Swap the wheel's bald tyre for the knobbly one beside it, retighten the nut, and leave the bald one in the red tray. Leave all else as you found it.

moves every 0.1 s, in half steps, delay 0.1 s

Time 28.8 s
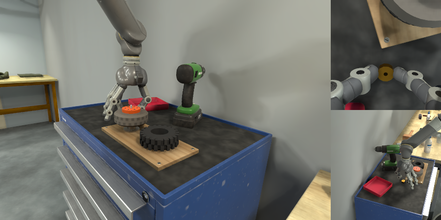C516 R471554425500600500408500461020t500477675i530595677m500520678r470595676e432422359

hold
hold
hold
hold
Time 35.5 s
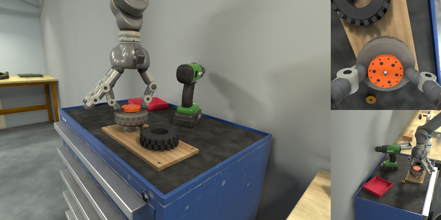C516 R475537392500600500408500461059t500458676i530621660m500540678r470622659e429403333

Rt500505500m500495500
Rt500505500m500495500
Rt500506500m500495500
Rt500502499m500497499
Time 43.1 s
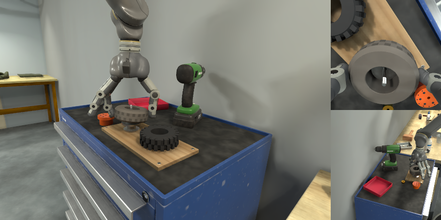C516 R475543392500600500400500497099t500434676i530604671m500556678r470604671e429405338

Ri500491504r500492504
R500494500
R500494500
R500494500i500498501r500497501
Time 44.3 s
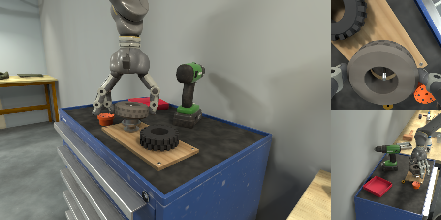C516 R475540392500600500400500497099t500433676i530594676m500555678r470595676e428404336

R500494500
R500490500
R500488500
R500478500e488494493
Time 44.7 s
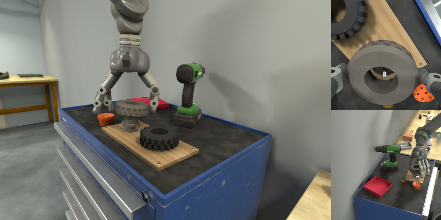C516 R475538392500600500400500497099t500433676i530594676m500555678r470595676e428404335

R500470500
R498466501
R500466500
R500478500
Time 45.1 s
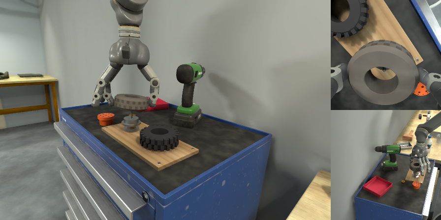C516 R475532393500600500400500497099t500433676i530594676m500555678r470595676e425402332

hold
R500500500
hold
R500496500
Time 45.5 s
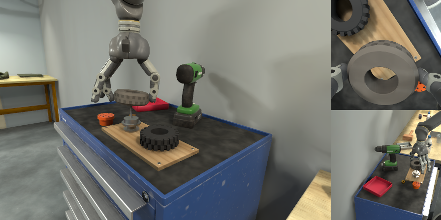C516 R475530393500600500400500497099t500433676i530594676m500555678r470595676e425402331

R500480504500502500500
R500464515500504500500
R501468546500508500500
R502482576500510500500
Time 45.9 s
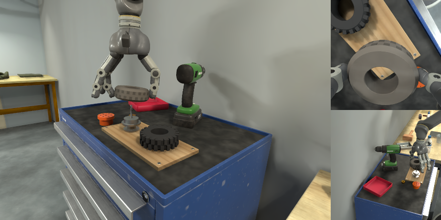C516 R475525395500600500400500499099t500433676i530594676m500555678r470595676e425402332

R503494596499510498500
R505500599502510499500
R503500600502512499500
R505500599502512499500
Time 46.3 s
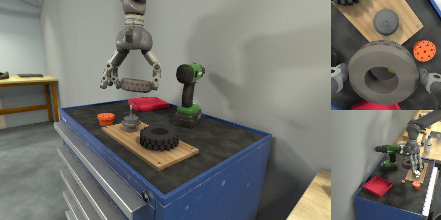C516 R476524418500600500400500509099t500433676i530594676m500555678r470595676e427410345

R503500600502510499500
R503500600502510499500e504556565
R505500599504512498500
R503500600504512498500
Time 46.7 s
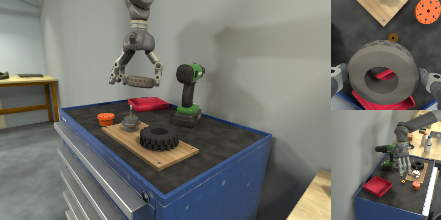C516 R477524438500600500401500517099t500433676i530594676m500555678r470595676e429423360

R505500595503510501500
R505502590503510501500
R505514582502510499500
R503526572502508499500
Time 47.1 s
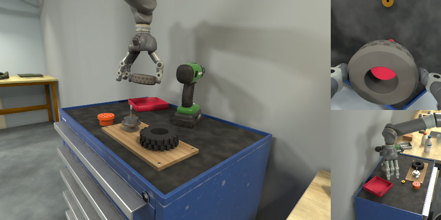C516 R477524459500600500403500525099t500433676i530594676m500555678r470595676e433442373

R503534563504508498500
R503550549504508498500
R503564534502508499500
R502558519503506501500
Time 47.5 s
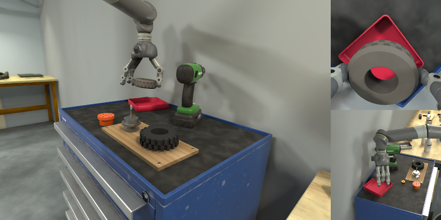C516 R478534471501600501405501531099t500433676i530594676m500555678r470595676e438462381

R502540508503504501500
R501518502
hold
R501498502502500499500
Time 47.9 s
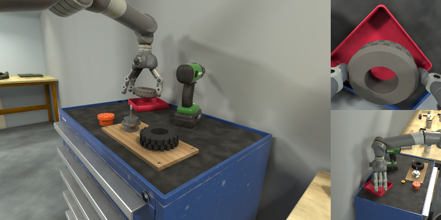C516 R478542473501600501406500534099t500433676i530594676m500555678r470595676e438465381

hold
hold
R504508498
R506518499
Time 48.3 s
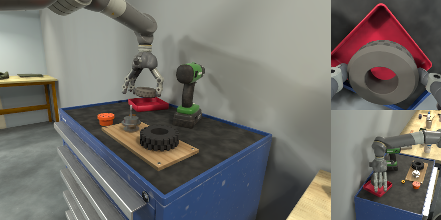C516 R478542473501600502406500534099t500433676i530594676m500555678r470595676e438464381

R505528497
R502534499
R500530500
R500522500
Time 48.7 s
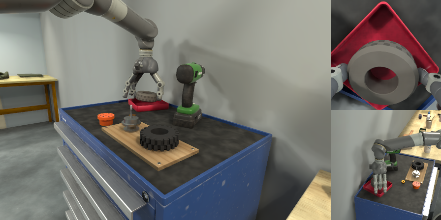C516 R479549473501600502406500534099t500433676i530594676m500555678r470595676e439466382

R500510500
hold
hold
R500502500t500512500m500480498
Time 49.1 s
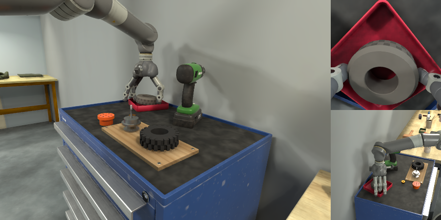C516 R479550473501600502406500534099t500433676i530594676m500555678r470595676e439467382

R500504500t500504500m500493500
Rt500499500m500501500
R500496500t500498500m500502500
R500482500t500497501m500503500
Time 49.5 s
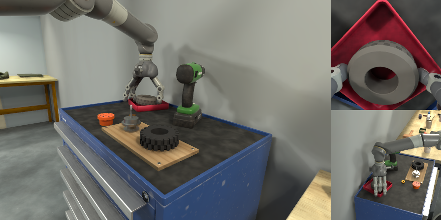C516 R479550473501600502406500534103t500431676i530594676m500558678r470595676e439467382

R500464500t500496501m500504500
R498440496500498500500t500491501i500514493m500513500r500514493
R496424491500496500500t500493500i500517491r500517491
R487430477500496500500t500496500i500521488r500521488
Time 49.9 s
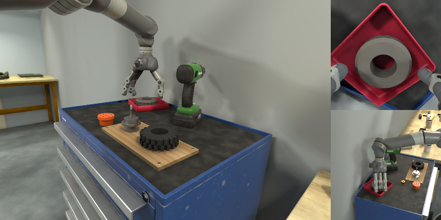C516 R478537472501600503405500532122t500424677i530607670m500569678r470608670e438461380

R477448460500496500500t500501499i500518488r500517488
R468460451498494501500t500503500i500513490r500513490e457408469
R463474440497494499500i500507494r500506495
R459492431497494499500t500502500i500504496r500505496
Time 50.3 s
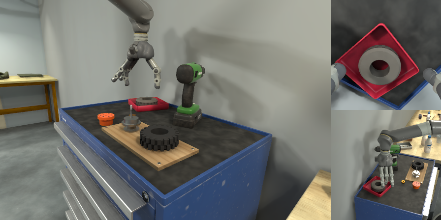C516 R472530462501600503404500528122t500425676i530621661m500570678r470620661e429440373

R454498420498492501500i500505496r500505496
R450498411498492501500r500503497
R451500404498492501500
R460500400497492499500i500501499
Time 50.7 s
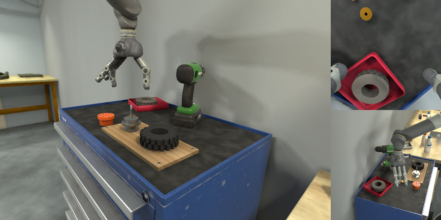C516 R460530440501600503402500521121t500427676i530625657m500570678r470624657e421420360

R476500396496492500500
R493500395496492502500
R511502396496492502500
R527502397496494502500
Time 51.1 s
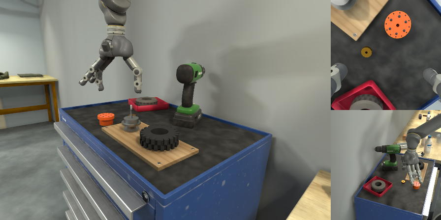C516 R459530420501600502401501516121t500427676i530625657m500570678r470625657e420408344

R543500403498494501500
R554500408498492501500e513478456
R563500413496492502500
R568500419497492499500
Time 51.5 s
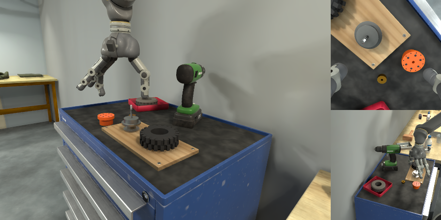C516 R472530397500600501400500509121t500427676i530625657m500570678r470625657e423402334

R572500422497492499500
R574500421498492501500
R574502423498492501500
R574504423497494499500
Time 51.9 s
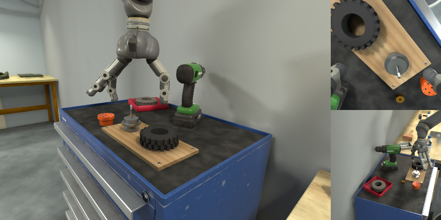C516 R486530382500600501400500503121t500427676i530625657m500570678r470625657e429401328

R563522433497494499500
R549546448500492500500
R530558470500494500500
R513550490499496498500
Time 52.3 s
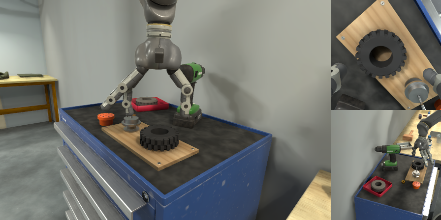C516 R497540370499600500400499498121t500427676i530625657m500570678r470625657e436403329

R503530496
R499512498
hold
hold
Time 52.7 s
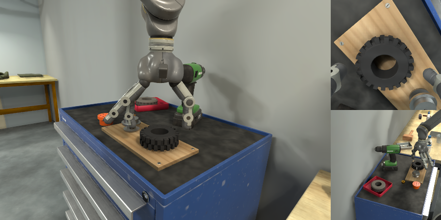C516 R498542370500600500400500497121t500427676i530625657m500570678r470625657e438405331

R498502501t500501500m500499500
R497516499t500505500m500495500
R499530498e519510509
R500532500m500495500e521510508
R502524499m500495500
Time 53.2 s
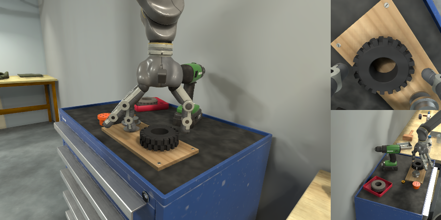C516 R497548370500600500400500497112t500431676i530625657m500566678r470625657e441406332

R500512500t500502500m500495500
R500504500t500503500m500495500
Rt500504500m500495500
Rt500504500m500495500
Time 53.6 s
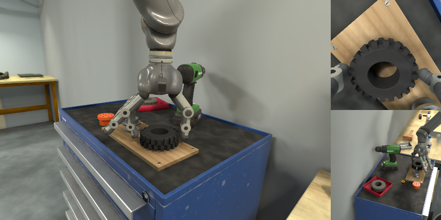C516 R497549370500600500400500497104t500433676i530625657m500560678r470625657e442407333

Rt500504500m500495500
Rt500502500m500495500r500499501
Rt500508501i500495504m500486500r500494505
Rt500515500i500493506m500476498r500493506
Rt500517500i500493506m500475498r500492506
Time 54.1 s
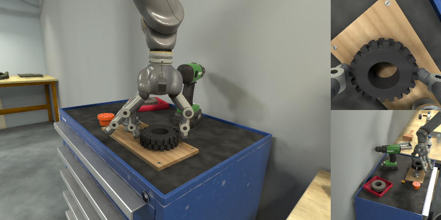C516 R497549370500600500400500497099t500435676i530620661m500557678r470619661e442407333

Rt500520499i500492506m500473497r500492506
R500496500i500492506r500492506
R500482500i500492506r500492505
R500466500500498500500t500518500i500492505m500472497r500492505
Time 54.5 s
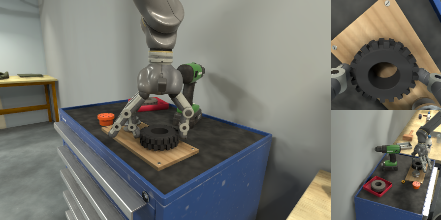C516 R497547370500600500400500497099t500435676i530611668m500557678r470610668e441406332

R499446498500496500500i500492505r500492505
R497428499500494500500i500492505r500492505
R486414502500492500500i500492505r500492505
R470416507498492501500r500492504
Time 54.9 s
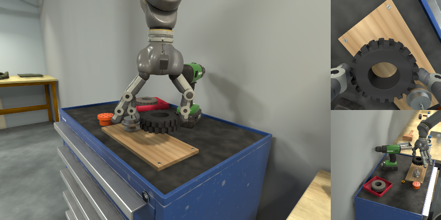C516 R495530370501600501400501492099t500435676i530602674m500557678r470601674e434401324

R445440515498492501500
R423468525498492501500
R422488545498492501500r500497501
R433498564500492500500
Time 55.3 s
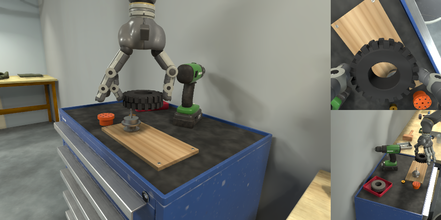C516 R482524376501600500401501487099t500435676i530599675m500557678r470596676e426397318

R453508579501492502500
R472516582499490503500
R485540558501492502500
R493562528500494500500
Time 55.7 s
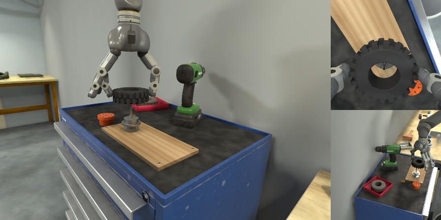C516 R474531392500600499402500480099t500435676i530599675m500557678r470594676e427400328

R498558505
R502542499
R501520497
hold
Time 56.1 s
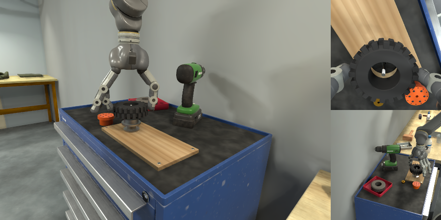C516 R474538392500600499402500479099t500435676i530599675m500557678r470594676e430404334

hold
hold
R502504499
R502508499503500501500
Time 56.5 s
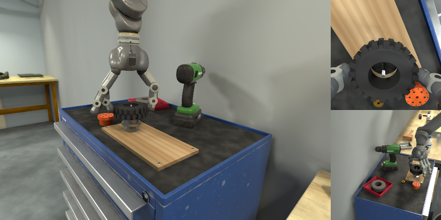C516 R475538392500600499402500479099t500435676i530599675m500557678r470594676e430403333

R502510499
R500510500
R498512501
R500514500
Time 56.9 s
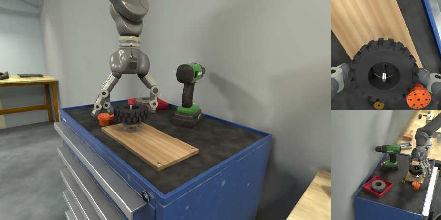C516 R475540392500600501402500479099t500435676i530599675m500556678r470594676e431404334

R500518500
R500520500
R499520498
hold
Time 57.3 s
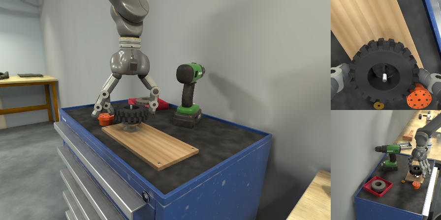C516 R475541392499600501402499479099t500435676i530599675m500556676r470594676e432404335

hold
R499508498
R499496498
R499488498
R499482498
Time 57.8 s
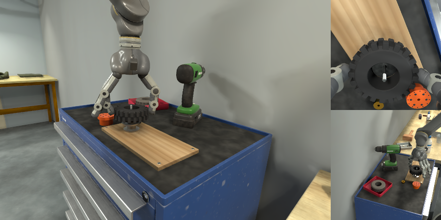C516 R475540392499600500402499479099t500435676i530599675m500557677r470594676e431404334

R500484500
R500494500499500498500
hold
hold
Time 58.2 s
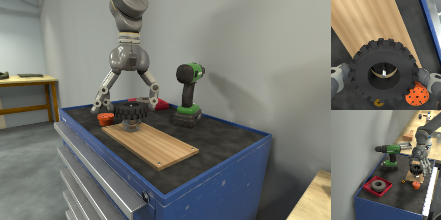C516 R475538392500600500402500479099t500435676i530599675m500557677r470594676e430403333

R500504500
R500508500
R501510502
R500510500
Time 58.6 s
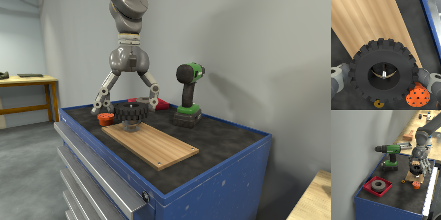C516 R475540392500600500402500479099t500435676i530599675m500557677r470594676e431404334

R500512500e498506510
R500514500e499506512
R500516500e502506510
R501520497e505508511
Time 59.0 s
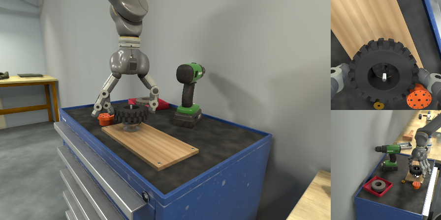C516 R475541392500600500402500479099t500435676i530599675m500556677r470594676e431404335

R501520497
hold
hold
R499508498
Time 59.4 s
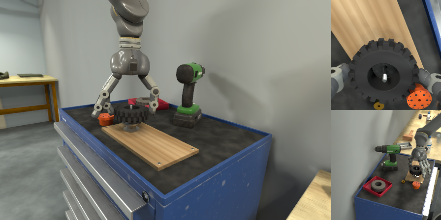C516 R475541392499600501402500479099t500435676i530599675m500556676r470594676e431405335

R499496498
R499488498
R500482500
R502484499
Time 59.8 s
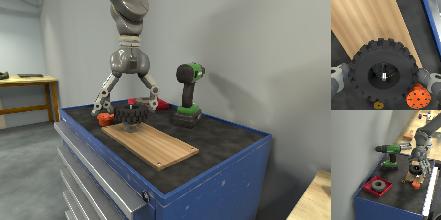C516 R475538392500600500402500479099t500435676i530599675m500557677r470594676e430404334

hold
hold
hold
R497504499
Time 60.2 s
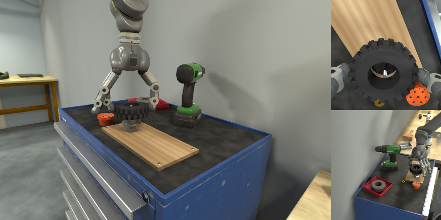C516 R475538392500600500402500479099t500435676i530599675m500557677r470594676e430403333

R495508498
R496512500
R498512501
R500512500
